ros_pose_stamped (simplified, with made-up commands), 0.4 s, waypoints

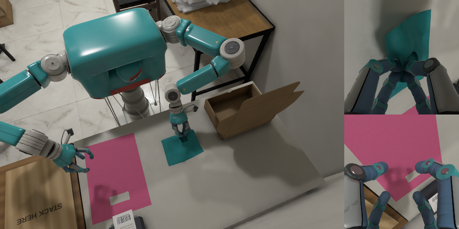R 460 -282 149, 22 37 -90, 93 19 31, 54, tips 0 -33 123, 34 0 123, 0 34 123, -34 0 124. L 461 142 49, 56 -3 -83, 62 68 40, 3, tips 0 9 121, 7 0 120, 0 -8 120, -8 0 121. Base. Camera 811 -25 944, -46 16 -88, 39 92 -3
right_pose: {position: {x: 0.4596, y: -0.2815, z: 0.1492}, orientation: {x: -0.596, y: -0.772, z: -0.218, w: 0.024}}
right_gripper: {position: 0.0536}
right_thumb: {thumb_x: 0.0000, thumb_y: -0.0334, thumb_z: 0.1231}
right_index: {index_x: 0.0336, index_y: 0.0000, index_z: 0.1232}
right_middle: {middle_x: 0.0000, middle_y: 0.0336, middle_z: 0.1231}
right_ring: {ring_x: -0.0339, ring_y: 0.0000, ring_z: 0.1235}
left_pose: {position: {x: 0.4611, y: 0.1424, z: 0.0488}, orientation: {x: 0.387, y: 0.874, z: 0.106, w: 0.274}}
left_gripper: {position: 0.0032}
left_thumb: {thumb_x: 0.0000, thumb_y: 0.0090, thumb_z: 0.1207}
left_index: {index_x: 0.0075, index_y: 0.0000, index_z: 0.1203}
left_middle: {middle_x: 0.0000, middle_y: -0.0077, middle_z: 0.1203}
left_ring: {ring_x: -0.0083, ring_y: 0.0000, ring_z: 0.1206}
base: {forward: 0.0000, left: 0.0000, turn_left: 0.000}

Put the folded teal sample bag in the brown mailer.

right_pose: {position: {x: 0.4596, y: -0.2814, z: 0.1494}, orientation: {x: -0.596, y: -0.772, z: -0.218, w: 0.024}}
right_gripper: {position: 0.0538}
right_thumb: {thumb_x: 0.0000, thumb_y: -0.0335, thumb_z: 0.1234}
right_index: {index_x: 0.0333, index_y: 0.0000, index_z: 0.1231}
right_middle: {middle_x: 0.0000, middle_y: 0.0334, middle_z: 0.1231}
right_ring: {ring_x: -0.0340, ring_y: 0.0000, ring_z: 0.1235}
left_pose: {position: {x: 0.4821, y: 0.1444, z: 0.1259}, orientation: {x: 0.388, y: 0.884, z: 0.096, w: 0.242}}
left_gripper: {position: 0.0000}
left_thumb: {thumb_x: 0.0000, thumb_y: -0.0011, thumb_z: 0.1146}
left_index: {index_x: -0.0075, index_y: 0.0000, index_z: 0.1103}
left_middle: {middle_x: 0.0000, middle_y: 0.0083, middle_z: 0.1103}
left_ring: {ring_x: 0.0077, ring_y: 0.0000, ring_z: 0.1107}
